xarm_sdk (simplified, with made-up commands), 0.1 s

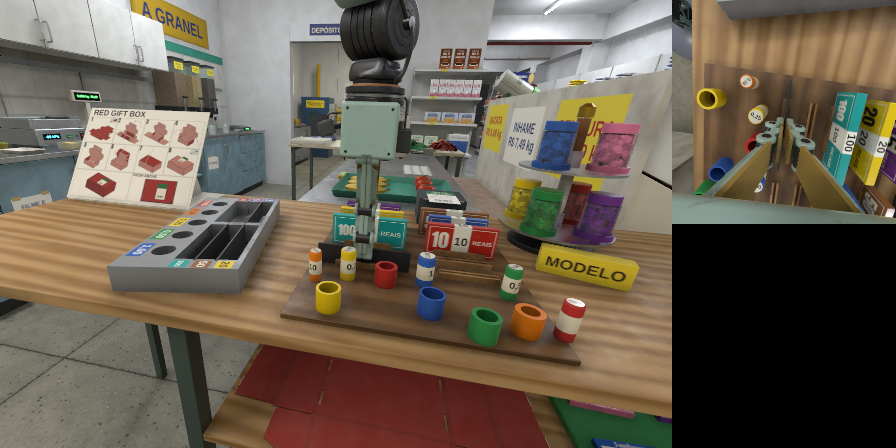R 689 -438 53, 0 0 -100, 100 0 0, 3. Camera 189 -479 275, 92 17 -34, 20 -98 4
arm.set_servo_cartesian([689.1, -437.8, 52.5, 179.8, 0.0, 89.8])
arm.set_gripper_position(15)

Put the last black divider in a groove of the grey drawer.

arm.set_servo_cartesian([689.1, -437.8, 55.5, 179.8, 0.0, 89.8])
arm.set_gripper_position(0)
